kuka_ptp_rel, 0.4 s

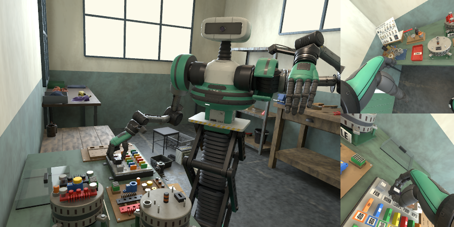R joints -20 14 9 125 -6 -72 37, 363 -356 76, 2 -2 -100, 81 -58 3, 22, tips 13 28 124, 23 64 125, 5 65 125, -10 43 56, -22 42 51. L joints 71 96 -41 130 88 -79 37, 379 330 439, 0 0 -100, -100 0 0, 96, tips 15 12 123, 21 -106 124, 4 -106 125, -13 -107 122, -28 -104 102. Torso joints 349. Base. Camera 1162 345 554, -86 -46 -22, -49 87 6

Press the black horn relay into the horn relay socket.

R: PTP_REL {A1 0.54, A2 -0.79, A3 -0.14, A4 -1.08, A5 -0.78, A6 -0.24, A7 1.00}
R: GRIP(6.6)
